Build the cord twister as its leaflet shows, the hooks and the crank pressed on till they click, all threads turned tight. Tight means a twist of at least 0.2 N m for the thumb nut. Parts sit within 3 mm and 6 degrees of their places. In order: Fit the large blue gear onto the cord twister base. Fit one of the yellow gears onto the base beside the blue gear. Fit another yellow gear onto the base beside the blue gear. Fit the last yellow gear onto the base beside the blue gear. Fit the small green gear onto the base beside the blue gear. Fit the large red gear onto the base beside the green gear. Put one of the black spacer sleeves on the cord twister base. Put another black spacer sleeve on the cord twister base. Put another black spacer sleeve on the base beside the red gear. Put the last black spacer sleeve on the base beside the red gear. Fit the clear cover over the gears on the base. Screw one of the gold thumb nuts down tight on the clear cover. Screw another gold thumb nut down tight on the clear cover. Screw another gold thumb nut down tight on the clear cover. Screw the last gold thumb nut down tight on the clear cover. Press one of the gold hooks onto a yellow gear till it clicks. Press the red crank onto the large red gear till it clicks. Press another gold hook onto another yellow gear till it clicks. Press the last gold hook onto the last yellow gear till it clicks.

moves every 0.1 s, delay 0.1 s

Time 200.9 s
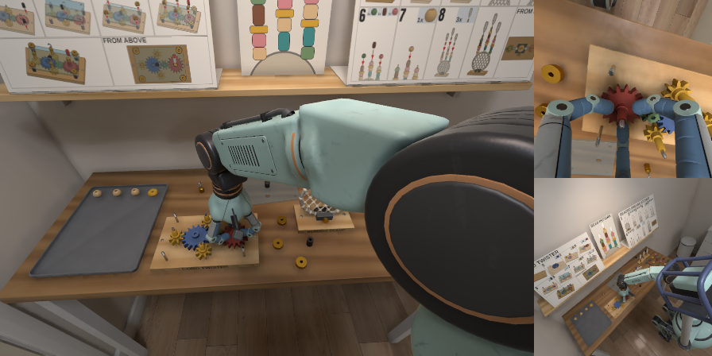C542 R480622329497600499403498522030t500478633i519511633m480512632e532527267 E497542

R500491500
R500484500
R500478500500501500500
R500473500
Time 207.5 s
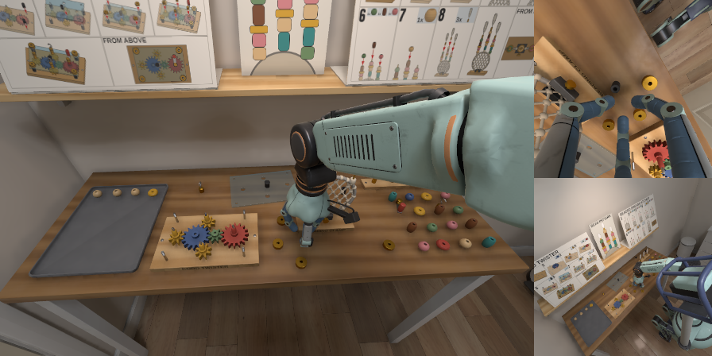C542 R523617326500600501411501455029t500478647i519511646m481511647e549517252 E497542

R509503501500496500500
R509503501499496500500
R507503500499497500500
R504502500500498500500
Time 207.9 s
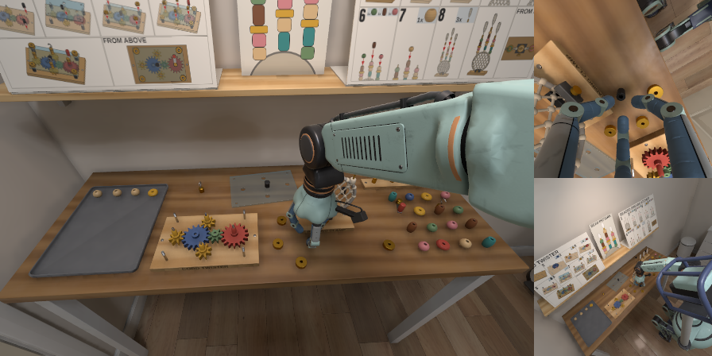C542 R526618327500600500413500450029t500478647i519511646m481511647e549517252 E497542

R502501500
hold
hold
R500500500
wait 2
R501507500
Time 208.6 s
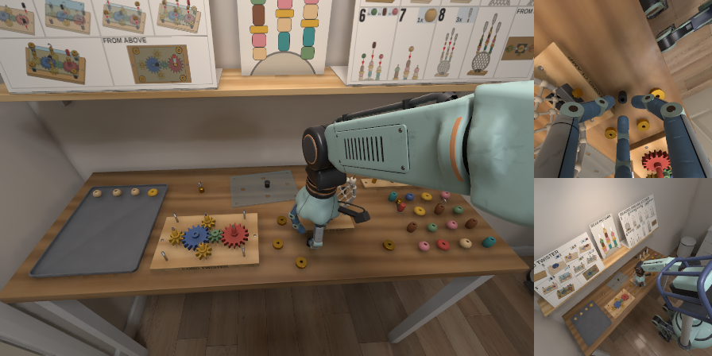C542 R527619327500600500414500449029t500478647i519511646m481511647e550517253 E497542

R501515500
R501518500
R500516501
R500510500
